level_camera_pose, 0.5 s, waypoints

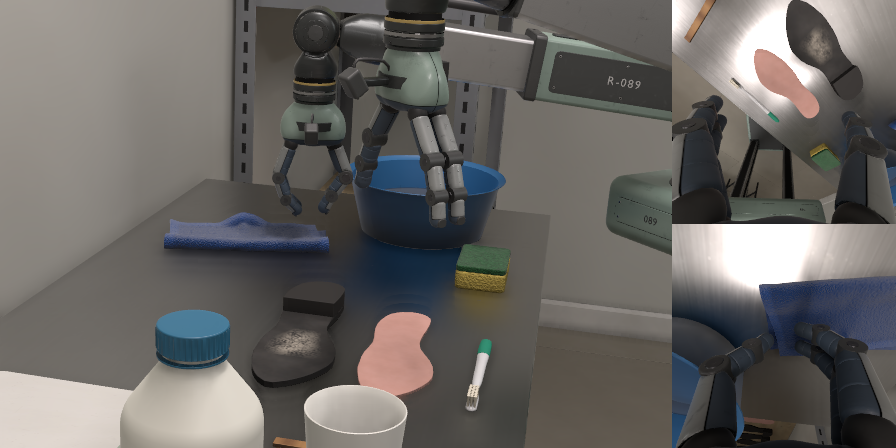R -19 401 1385, 0 100 0, -100 0 -4, 22, tips 0 -20 145, 12 19 147, -12 20 147. L 81 272 996, 0 100 0, -52 0 85, 126, tips 0 75 145, 12 -74 147, -12 -74 147. Camera 462, 1 30 95, 100 -4 0
R495600596500600500400500496022t500500500i500500500m500500500 L520568499500600500448500585126t500500500i500500500m500500500

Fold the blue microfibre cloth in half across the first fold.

R496611596500600500400500496022t500500501m500499500
